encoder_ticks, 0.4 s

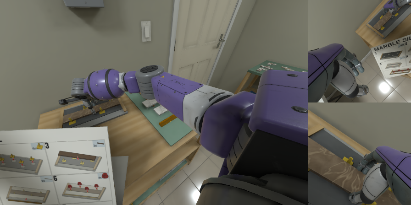R joints 109 24 -93 62 50 -62 69, 707 -154 30, 0 0 -100, 95 -31 0, 52, tips 15 14 124, 24 81 125, 6 81 125, -10 43 56. L joints 147 30 -75 39 87 -115 -17, 559 293 423, -37 21 -91, -79 44 42, 30, tips 15 -24 125, 23 -69 125, 6 -69 125, -10 -40 66. Torso joints 393. Base. Head -49 41. Camera 154 -63 460, 50 -56 -66, -75 -66 0
3285,2316,994,2752,2612,1340,2833,52,15,14,124,24,81,125,6,81,125,-10,43,56,3721,2387,1192,2489,3043,735,1854,30,15,-24,125,23,-69,125,6,-69,125,-10,-40,66,393,0,0,2048,1496,2518

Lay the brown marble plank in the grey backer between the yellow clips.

3284,2316,993,2751,2613,1340,2832,61,15,7,124,24,87,125,6,87,125,-10,43,56,3721,2385,1192,2486,3042,735,1853,30,15,-24,125,23,-69,125,6,-69,126,-10,-40,66,393,0,0,2048,1497,2518
